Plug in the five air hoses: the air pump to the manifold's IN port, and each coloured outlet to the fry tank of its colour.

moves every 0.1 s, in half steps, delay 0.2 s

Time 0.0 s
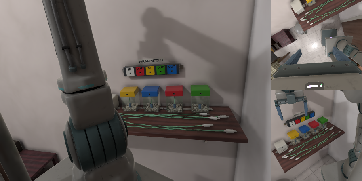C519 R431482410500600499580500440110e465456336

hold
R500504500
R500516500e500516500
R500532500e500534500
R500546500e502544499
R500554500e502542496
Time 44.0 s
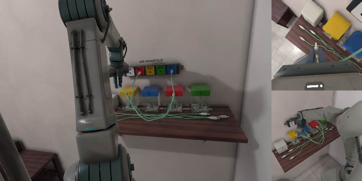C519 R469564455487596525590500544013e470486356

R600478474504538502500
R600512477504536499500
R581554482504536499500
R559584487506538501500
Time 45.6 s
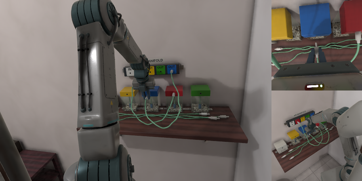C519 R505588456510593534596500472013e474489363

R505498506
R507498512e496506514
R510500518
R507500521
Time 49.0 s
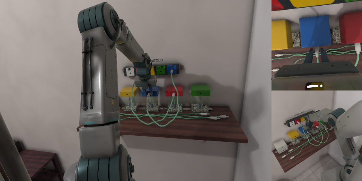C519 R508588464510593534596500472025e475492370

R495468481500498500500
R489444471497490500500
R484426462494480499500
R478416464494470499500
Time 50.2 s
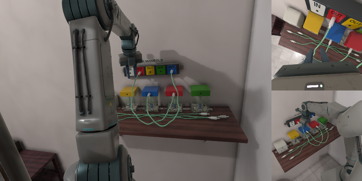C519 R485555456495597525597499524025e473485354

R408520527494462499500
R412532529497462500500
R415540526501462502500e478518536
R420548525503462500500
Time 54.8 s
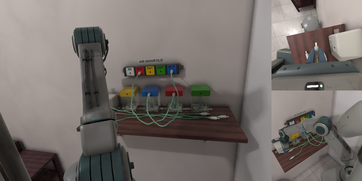C519 R432595471481597514543496590013e461502384

R579432479496538498500
R579436479494536499500
R580436478493536498500
R583436478493538498500
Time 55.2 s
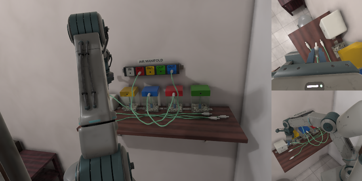C519 R447578466486598515567498575013e465494374

R583438478496538498500
R586444478499538498500
R591448479501538502500
R594456479503538500500
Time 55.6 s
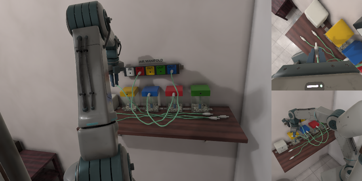C519 R464565462491599515585500553013e468490366

R598464481503538500500
R598470481503536500500
R602478483503536500500
R605484486503538500500e510500497
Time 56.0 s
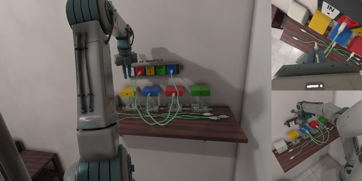C519 R484555457495598518596499527013e472487360

R603492490503538500500
R602502501503538500500
R601510515503538500500
R578522534503532500500
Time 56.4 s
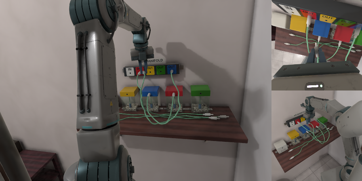C519 R506551454500598521600500500013e476487359

R550532547504526499500
R524528542503516500500
R512516527502506499500
R505508512
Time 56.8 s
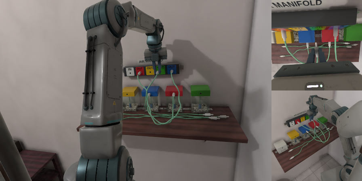C519 R523556460505597522597501475013e480492369

hold
R498500501
hold
hold
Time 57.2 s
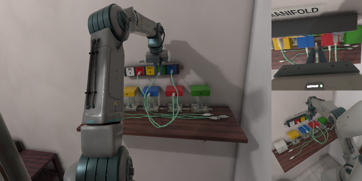C519 R525558464506597523596500473013e481494372

hold
hold
R504500505
R509500511498500501500
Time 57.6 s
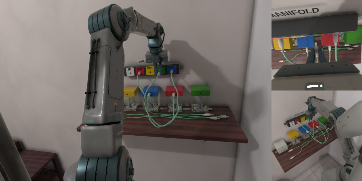C519 R525558464506597523596500473013e481494372

R510502518
R509500521
R507498518
R504500515
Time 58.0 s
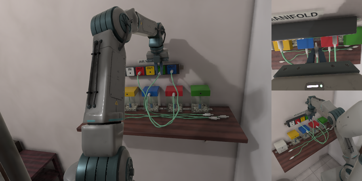C519 R526558466506597522596501473013e482496375

R505500512
R505500512
R504500515
R505500519
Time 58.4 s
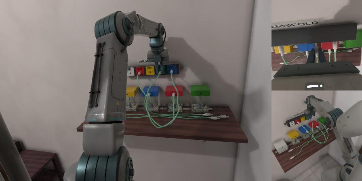C519 R527558470506597522596501473013e483498378

R506502523504500499500
R507502528509500498500
R508502532
R510502534507500496500
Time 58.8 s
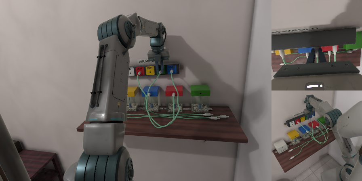C519 R528558472505597522596501472013e484500381

hold
R509502529510500497500
hold
hold
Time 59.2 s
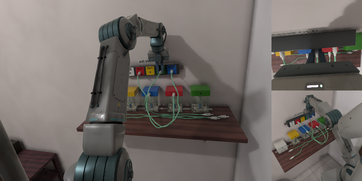C519 R528558473506597522596501472013e485502383

R505502522507500496500
R503502513506500498500
R501500504504500499500
R499500498500500500500
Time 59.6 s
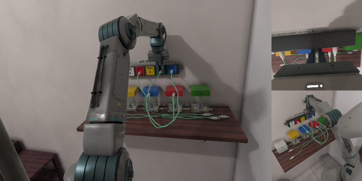C519 R528558473506597522596501472013e485502382

R499500498
R499500498
hold
hold
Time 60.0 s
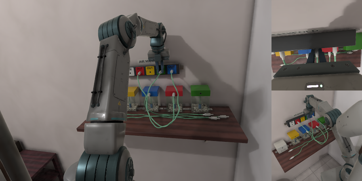C519 R528558473506597523596501472013e485500381

R499500498500500500512
hold
hold
hold
